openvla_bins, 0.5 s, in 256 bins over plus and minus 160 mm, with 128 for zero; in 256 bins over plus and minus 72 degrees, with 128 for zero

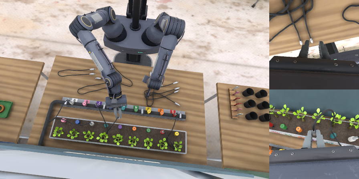R -92 150 918, 8 89 45, -99 13 -9, 11. L 105 -65 1156, -4 -14 99, -91 -40 -9, 27. Base. Camera 1957, 5 -35 -94

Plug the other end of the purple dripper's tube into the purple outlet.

129 169 170 127 126 125 0 169 122 164 149 149 118 62 128 128 128
